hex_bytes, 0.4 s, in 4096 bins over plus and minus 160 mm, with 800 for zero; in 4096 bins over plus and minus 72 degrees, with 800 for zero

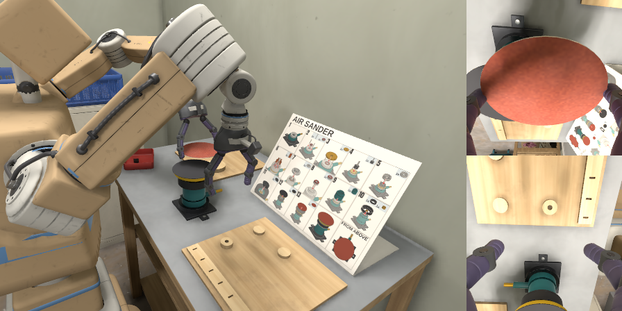R 12 349 607, -1 100 1, -84 0 -55, 84, tips 0 -51 146, 0 50 146. L -82 356 832, 22 94 -25, 76 -1 65, 120, tips 0 69 146, 0 -68 147. Base. Camera 524, 2 41 91, 100 -5 0

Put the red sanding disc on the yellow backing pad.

80680180180080080055180080080080080080067B5AA96483A7F989B29A800800800800800800800800800
